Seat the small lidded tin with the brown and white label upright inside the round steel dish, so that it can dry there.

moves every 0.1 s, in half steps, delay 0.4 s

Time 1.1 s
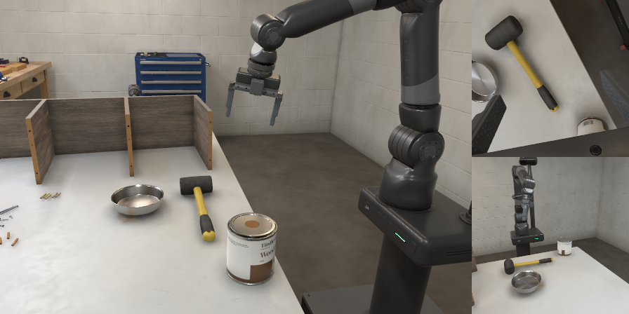C520 R511567496485597517598516492110e615483505

hold
R503500486502496502500
R506502466504488504500
R509502457506478504500
R509504459508468507500
R507506462509464509500
R507506462509464511500
R506506464509464511500
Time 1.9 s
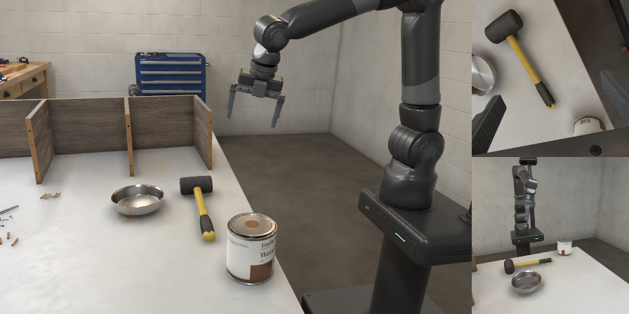C520 R512567491483597518598518498110e616483505

R506506466509462509500
R506508466509462509500
R506510466507464509500
R506508464507464511500
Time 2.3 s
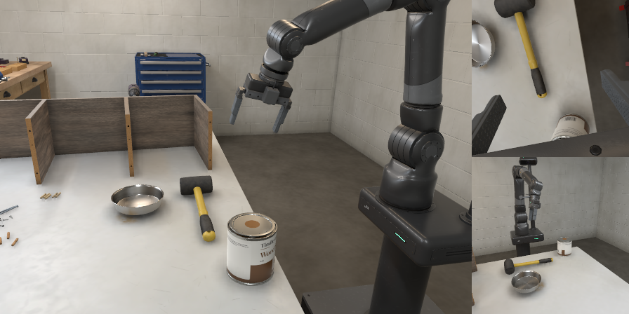C520 R514569483471594519594524525110e620482504

R508508464509462511500
R508510464509462509500
R506512466509464509500
R506512466509464511500
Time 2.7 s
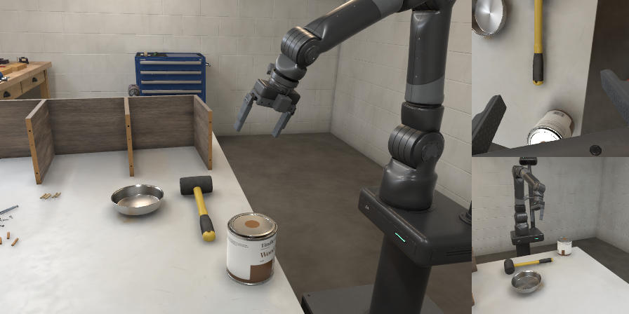C520 R515570477462591516584526548110e624482505

R508510464509462511500
R508512464509462509500
R508514464509464509500
R506514464507464509500
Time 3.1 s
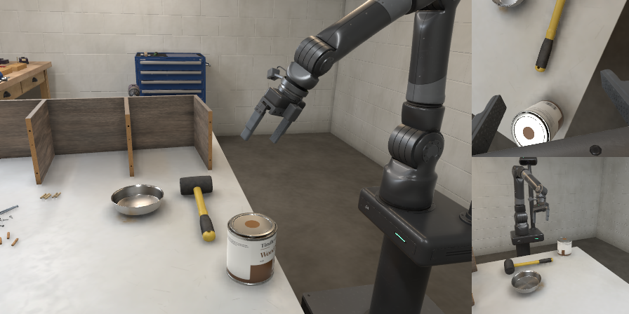C520 R516573469452587511565527571110e627482505

R506514464507462509500
R508514466509462511500
R508516466509464511500
R506516464509464509500
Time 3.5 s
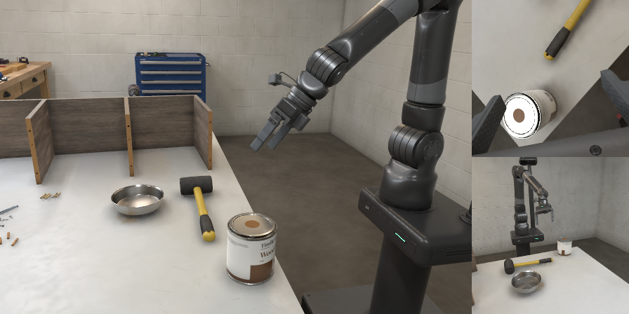C520 R518576461443582501538525589110e629481505

R506516464509464509500
R506518466509462509500
R506520466507462509500
R506520466507464511500
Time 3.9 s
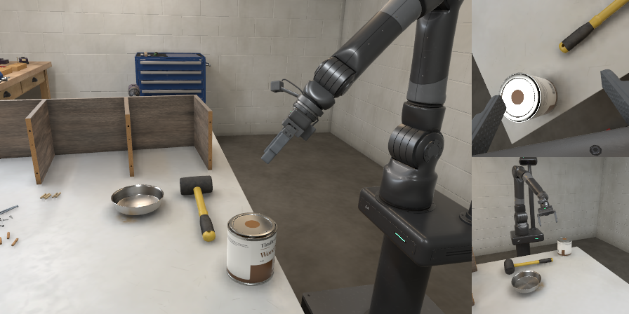C520 R519579453439578490511520597110e629481505

R506520466509464511500
R504522468509464509500
R502522468509462509500
R502518474505470508500
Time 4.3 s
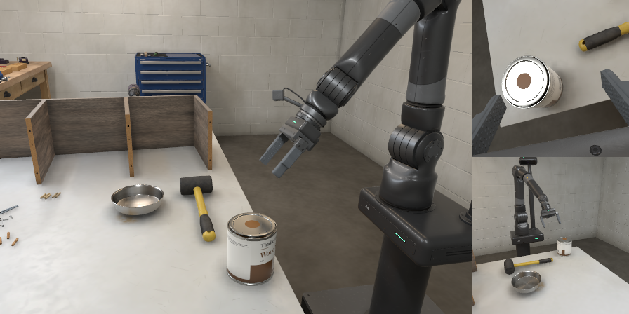C520 R521583446438575478482514597110e627482504

R501514482504482504500
R501512488502490502500
R499512490502494502500e493502481
R499512488502494502500e498502474
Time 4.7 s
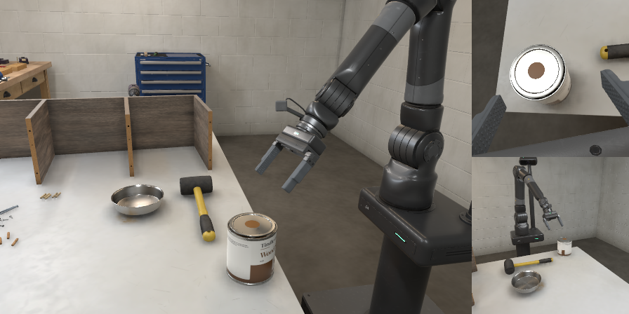C520 R521587439440573467456504590110e623482502

R499512486502492502500e500504472
R499512490502492502500e500504472
R499512490502494502500e500504470
R493520485500496500500e495508458
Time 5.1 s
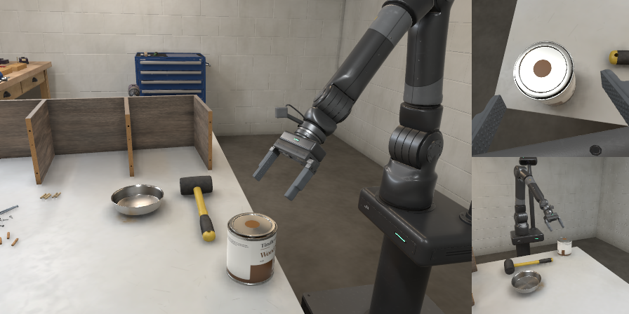C520 R521590436441573464449502586110e620483500

R487526485500498500500e489510451
R491518491e492508467
Re499502488
hold
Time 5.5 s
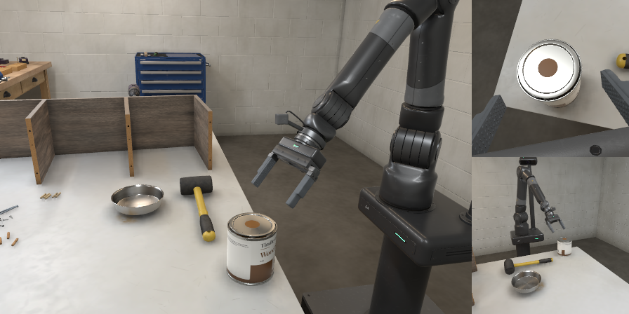C520 R521593433442572462445500583110e620483494

hold
R498518496
R494538494
R487550489
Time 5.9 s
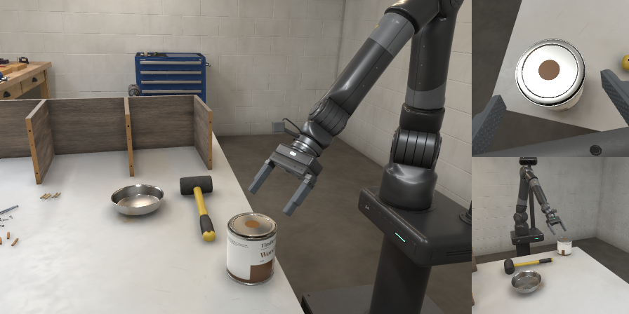C520 R520596432443572461444500583110e619485487

R481548487
R477544484
R475538484
R475536482e471526458
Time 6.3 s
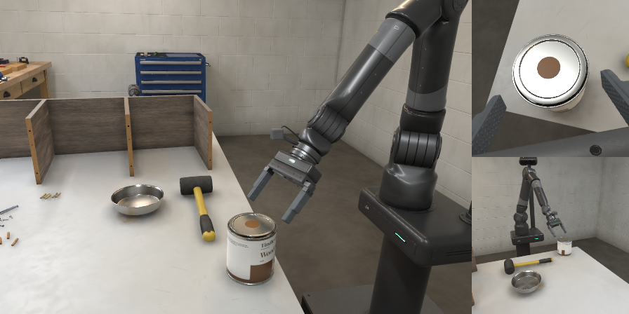C520 R519600431443572461444500583110e618486482

R475532482
R477528486
R483522487
R490512493
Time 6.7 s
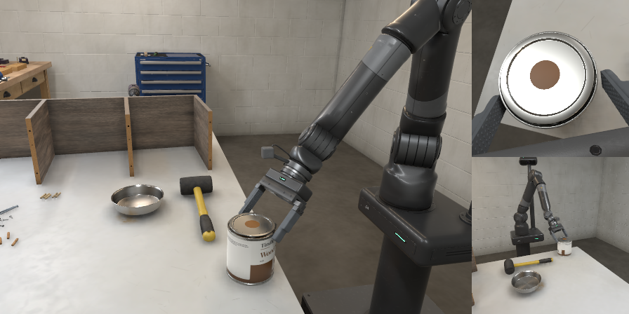C520 R514611427443572461444500583110e612492468

hold
hold
R500500502500500500478
hold
